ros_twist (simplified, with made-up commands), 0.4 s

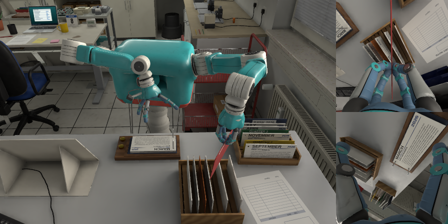R 388 102 970, 19 31 -93, -97 22 -13, 126, tips 0 -95 108, 94 0 109, 0 95 109, -96 0 108. L 555 385 1004, 0 -8 -100, -44 90 -7, 2, tips 0 7 123, 8 0 122, 0 -8 122, -7 0 123. Base. Camera 1230 325 1583, -80 -17 -57, -19 98 -2

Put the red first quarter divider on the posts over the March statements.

right_twist: {linear: {x: 0.013, y: 0.030, z: 0.010}, angular: {x: 0.26, y: -0.24, z: 0.37}}
right_gripper: {position: 0.126}
right_thumb: {thumb_x: 0.000, thumb_y: 0.000, thumb_z: 0.000}
right_index: {index_x: 0.000, index_y: 0.000, index_z: 0.000}
right_middle: {middle_x: 0.000, middle_y: 0.000, middle_z: 0.000}
right_ring: {ring_x: 0.000, ring_y: 0.000, ring_z: 0.000}
left_twist: {linear: {x: -0.055, y: -0.058, z: 0.000}, angular: {x: -0.19, y: -0.13, z: -1.21}}
left_gripper: {position: 0.000}
left_thumb: {thumb_x: 0.000, thumb_y: 0.000, thumb_z: 0.000}
left_index: {index_x: 0.000, index_y: 0.000, index_z: 0.000}
left_middle: {middle_x: -0.003, middle_y: 0.001, middle_z: 0.000}
left_ring: {ring_x: 0.000, ring_y: 0.000, ring_z: 0.003}
cmd_vel: {linear: {x: 0.000, y: 0.000}, angular: {z: 0.000}}
